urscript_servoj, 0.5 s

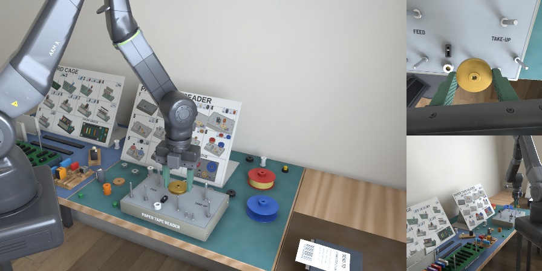R joints 1 45 103 0 31 -49, 474 -70 871, 0 0 -100, 74 -67 0, 54. Torso joints 510. Base. Camera 169 -768 1389, 43 79 -43, 89 -46 4
servoj([0.0131, 0.7893, 1.8063, 0.0070, 0.5439, -0.8538])
rq_move(130)
set_torso([0.510])
set_base([0.000, 0.000, 0.0000])

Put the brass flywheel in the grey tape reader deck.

servoj([0.0166, 0.8197, 1.8088, 0.0074, 0.5110, -0.8573])
rq_move(154)
